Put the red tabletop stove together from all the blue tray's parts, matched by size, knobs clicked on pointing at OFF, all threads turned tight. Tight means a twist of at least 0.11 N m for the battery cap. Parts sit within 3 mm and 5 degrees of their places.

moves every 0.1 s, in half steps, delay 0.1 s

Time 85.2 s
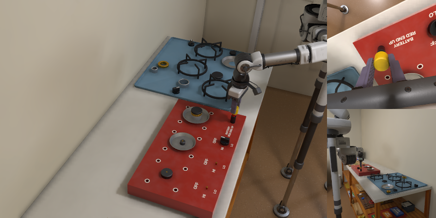C539 R579763577500600499448500415029e667688586

R500510500
R500510500
R500510500
R500510500
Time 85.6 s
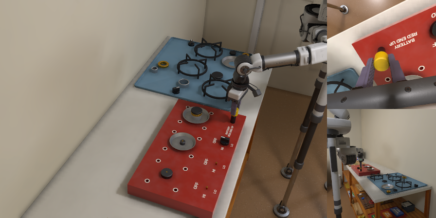C539 R579765577500600499448500415029e667689586

R500510500
R500510500
R500510500
R500510500
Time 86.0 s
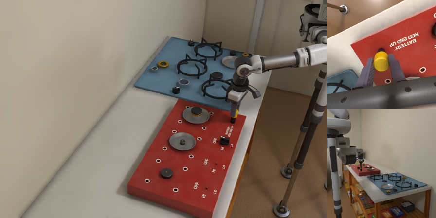C539 R579767577500600499448500415029e667690586

R500510500
R500508500
R500500500
hold
hold
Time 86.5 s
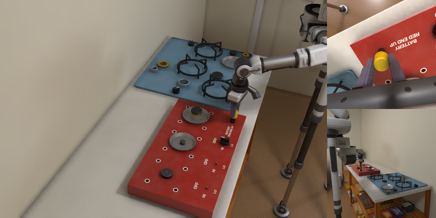C539 R579767577500600499448500415029e667690586

hold
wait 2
R500502500500516500500
R500504500500536500500
R500504500500570500500
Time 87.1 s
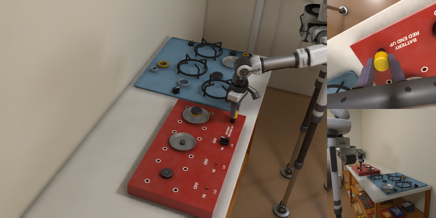C539 R579767577500600499439500421029e667691585

R500504500502598500500
R500504500502614500500
R500504500500618500500
R500504500500620500500
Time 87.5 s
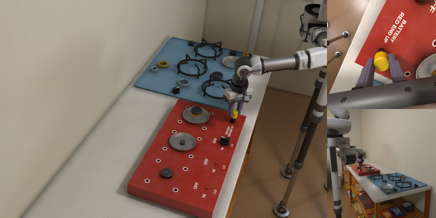C539 R579767577500600500402500481029e667694584

R500504500500620500500
R502504500500618500500
R502504500500618500500
R502504500500620498500
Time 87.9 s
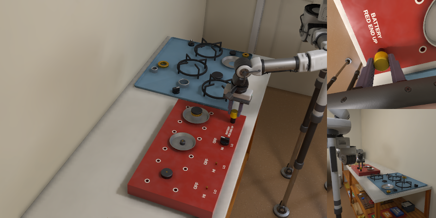C539 R579768577500600500418500558029e668697584

R502504500500620498500
R502502500500620498500
R502502500500620498500
R502502500500620498500
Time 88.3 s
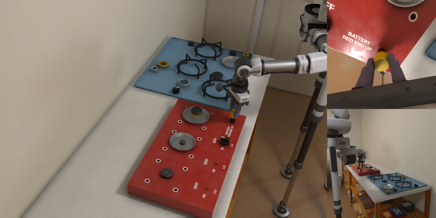C539 R579768577500600500487500599029e668700583

R502502500500618500500
R502502500500618500500
R501502498500618498500
R501502498500620498500
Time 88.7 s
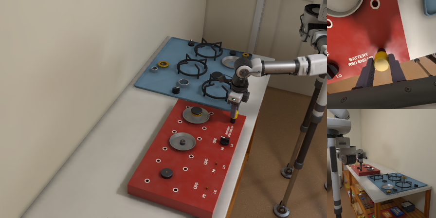C539 R579768577500600500563500578029e668702583

R501502498500620500500
R501502498498618500500
R501502498498618500500
R501502498500618500500
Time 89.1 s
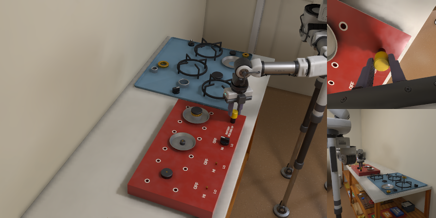C539 R579768577500600500600500508029e669704583

R501502498500618500500
R501500498500618500500
R501500498500620500500
R501500498498620500500
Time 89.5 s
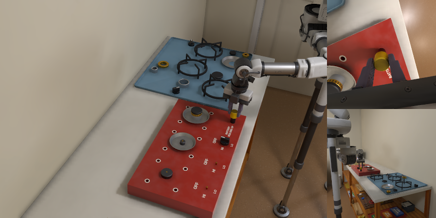C539 R579768577500600500574500433029e669706582

R500500498498612500500
R500500498500572500500
R500500498500530500500
hold
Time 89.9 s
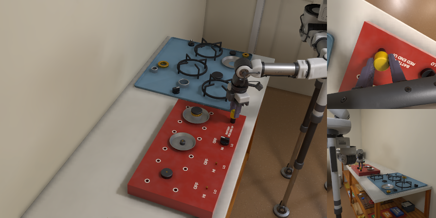C539 R579768577500600500530500405029e669706582

hold
R500500498500500500510
hold
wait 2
R500500500500496500500
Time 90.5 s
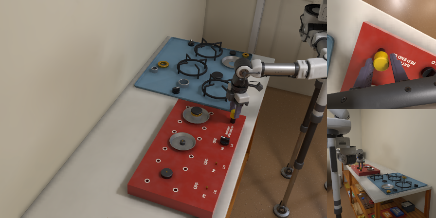C539 R579768577500600500529500404039e669706582

R500500502500484500500e502504500
R500502500500464500500
R500502500500432500500
R500502500500406500500
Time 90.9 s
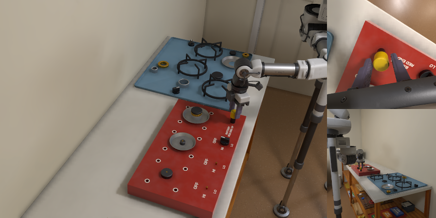C539 R579768577500600500544500410039e669707582

R500500502500390500500
R500500500500386500500
R500500500500386500500
R500500500500386500500
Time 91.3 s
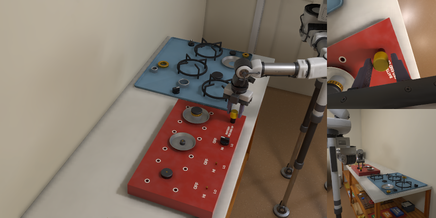C539 R579768577500600500594500465039e669705583

R500500500500386500500e498498500
R500500500500386500500
R500500500500386500500
R500500500500386500500
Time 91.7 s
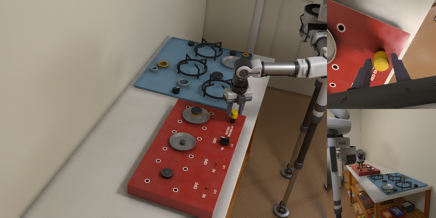C539 R579768577500600500591500541039e668704583

R500500500500386500500
R500500500500386500500
R500500500500386500500
R500500500499386502500
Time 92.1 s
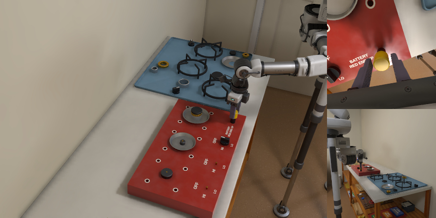C539 R579768577501600500535500594039e668702583

R500500500498386500500
R500500500500386500500e498496500
R498500500500386500500
R500500500500386502500
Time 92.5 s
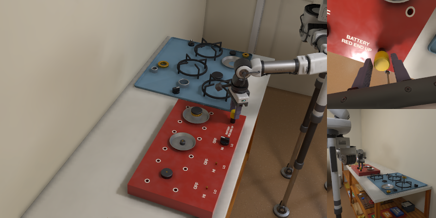C539 R579768577500600500459500591039e668700583

R500500500500386500500
R500500500500386500500
R500500500500386500500
R500500500500386500500
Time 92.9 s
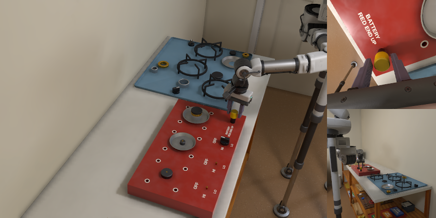C539 R579768577500600500406500535039e668697584

R500500500500386500500
R500500502500386500500
R500500500500386500500
R500498500500386500500
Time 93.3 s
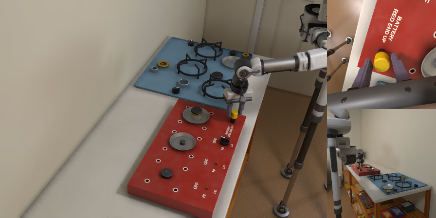C539 R579768577500600500409500459039e667693585

R500500500500386500500e497484505
R500500500500394500500
R500500500500430500500
R500500500500470500500
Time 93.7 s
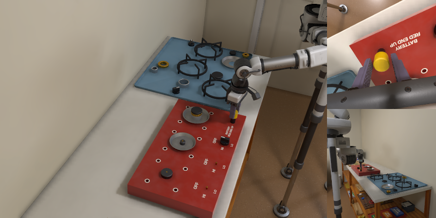C539 R579768577500600500461500408039e666690586

R500500500500494500500
R500500500500500500484
hold
hold
hold
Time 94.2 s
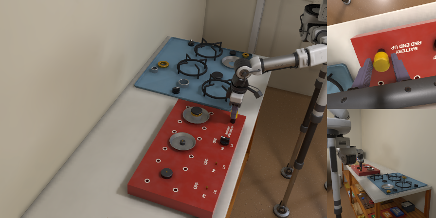C539 R579768577500600500467500406039e666690586

hold
hold
R500500500500508500500
R500500500500546500494
